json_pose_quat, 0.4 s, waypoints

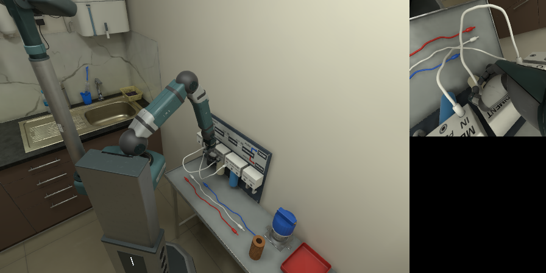R 416 -315 977, -7 -68 -73, 46 63 -63, 0, tips 22 38 105, 18 60 106, 6 44 70. Base. Camera -619 -429 1933, 79 15 -59, 21 -98 3
{"arm": {"position": [0.416, -0.315, 0.977], "rotation": [0.054, 0.232, 0.900, -0.364], "gripper": 0.000, "thumb": [0.022, 0.038, 0.105], "index": [0.018, 0.060, 0.106], "middle": [0.006, 0.044, 0.070]}, "base": [0.000, 0.000, 0.000]}

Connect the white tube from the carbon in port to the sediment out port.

{"arm": {"position": [0.424, -0.321, 0.978], "rotation": [0.057, 0.234, 0.900, -0.364], "thumb": [0.022, 0.060, 0.089], "index": [0.023, 0.038, 0.092], "middle": [0.007, 0.044, 0.066]}}
